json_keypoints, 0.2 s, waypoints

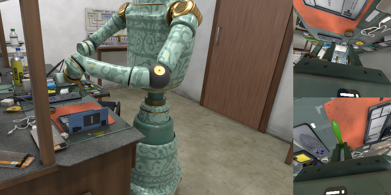R 434 -108 90, 34 12 -93, -2 99 12, 12. L 519 18 136, 9 -72 -69, 100 9 3, 45. Base. Camera 737 920 450, -55 -76 -35, -82 57 6
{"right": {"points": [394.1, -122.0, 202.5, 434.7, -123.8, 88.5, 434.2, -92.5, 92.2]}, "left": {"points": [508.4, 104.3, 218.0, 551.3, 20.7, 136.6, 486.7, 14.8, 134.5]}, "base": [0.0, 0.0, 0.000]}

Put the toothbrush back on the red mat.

{"right": {"points": [380.1, -105.9, 173.6, 426.3, -112.0, 62.6, 425.5, -91.5, 63.0]}, "left": {"points": [512.4, 102.1, 215.4, 550.5, 31.7, 121.1, 490.7, 27.0, 119.5]}, "base": [0.0, -0.1, 0.000]}
